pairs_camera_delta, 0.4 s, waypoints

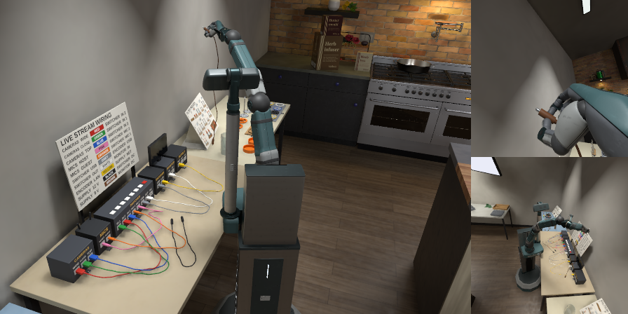R -151 -643 1959, -78 8 62, 28 -84 47, 2, tips 19 34 106, 19 56 108, 6 45 63. Base. Camera 2043, 3 -88 -48

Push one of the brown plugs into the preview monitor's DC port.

position x=+0 y=+0 z=-3 rotation rx=+0.1 ry=+0.1 rz=+0.0 grip=-2 thumb thumb_x=+0 thumb_y=+6 thumb_z=-3 index index_x=+2 index_y=-7 index_z=-3 middle middle_x=+0 middle_y=+0 middle_z=+1 | base forward=+15 left=+0 turn_left=-0.3
